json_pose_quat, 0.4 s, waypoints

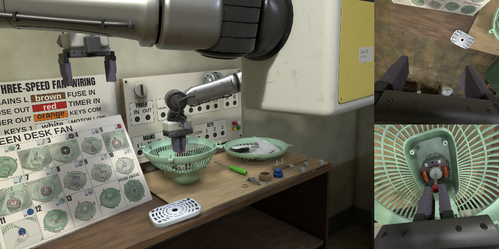R 563 -46 124, 0 0 -100, 13 99 0, 11. L 416 306 402, 0 0 -100, 0 -100 0, 94. Base. Camera -314 591 431, 77 -60 -20, -62 -78 -6
{"right": {"position": [0.563, -0.046, 0.124], "rotation": [0.001, -0.066, -0.998, 0.001], "gripper": 0.011}, "left": {"position": [0.416, 0.306, 0.402], "rotation": [0.000, -1.000, 0.000, 0.000], "gripper": 0.094}, "base": [0.000, 0.000, 0.000]}

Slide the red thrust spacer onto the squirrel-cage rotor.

{"right": {"position": [0.563, -0.047, 0.120], "rotation": [0.001, -0.071, -0.997, 0.001], "gripper": 0.009}, "left": {"position": [0.415, 0.306, 0.402]}}
